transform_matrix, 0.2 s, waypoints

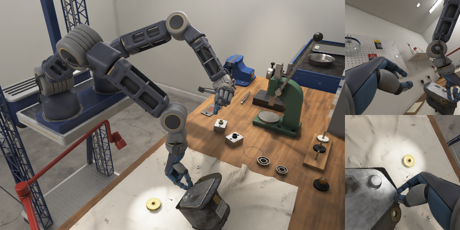R 830 -172 85, 71 5 -70, -66 -28 -70, 0, tips 12 32 104, 14 49 105, 6 38 53, -8 35 48. L 809 47 233, 19 -89 -41, -40 32 -86, 6, tips 13 -26 104, 13 -53 105, 5 -36 62, -8 -34 55. Camera 1123 -674 704, -48 70 -54, 83 56 -1
right matrix: 0.232 -0.662 0.713 0.830 -0.959 -0.278 0.054 -0.172 0.162 -0.696 -0.699 0.085; gripper: 0.000; thumb: 0.012 0.032 0.104; index: 0.014 0.049 0.105; middle: 0.006 0.038 0.053; ring: -0.008 0.035 0.048
left matrix: -0.897 -0.398 0.193 0.809 -0.331 0.315 -0.889 0.047 0.293 -0.862 -0.414 0.233; gripper: 0.006; thumb: 0.013 -0.026 0.104; index: 0.013 -0.053 0.105; middle: 0.005 -0.036 0.062; ring: -0.008 -0.034 0.055

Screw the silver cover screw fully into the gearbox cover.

right matrix: -0.087 -0.701 0.708 0.829 -0.983 0.176 0.054 -0.172 -0.163 -0.691 -0.704 0.084; thumb: 0.014 0.044 0.099; index: 0.015 0.036 0.101
left gripper: 0.007
